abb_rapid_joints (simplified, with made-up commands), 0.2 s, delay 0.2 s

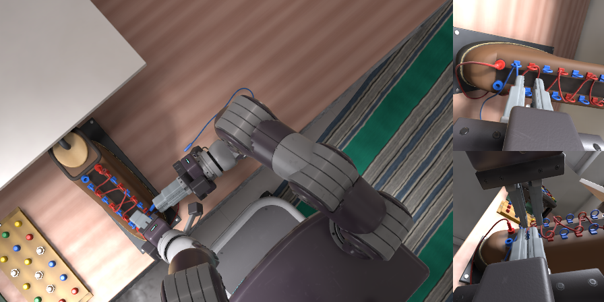R joints -7 58 36 91 -74 -88 -50, 386 72 983, 15 99 -7, 70 -6 71, 5. L joints -29 7 61 114 40 -47 78, 392 129 991, 71 15 -69, 71 -8 70, 15. Torso joints 805. Base. Camera 258 -5 2266, 8 -9 -99, -73 -69 0
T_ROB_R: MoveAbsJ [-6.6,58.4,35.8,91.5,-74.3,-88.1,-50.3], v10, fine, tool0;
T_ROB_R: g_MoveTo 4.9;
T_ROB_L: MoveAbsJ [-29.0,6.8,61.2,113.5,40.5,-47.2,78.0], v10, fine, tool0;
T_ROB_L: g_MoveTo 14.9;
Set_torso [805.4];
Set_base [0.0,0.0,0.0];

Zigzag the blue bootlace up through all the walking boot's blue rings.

T_ROB_R: MoveAbsJ [-6.4,61.7,33.5,86.9,-74.6,-87.0,-46.9], v100, fine, tool0;
T_ROB_R: g_MoveTo 0.0;
T_ROB_L: MoveAbsJ [-27.9,9.3,61.2,110.5,39.6,-46.8,77.6], v60, fine, tool0;
Set_base [0.2,-0.1,0.0];
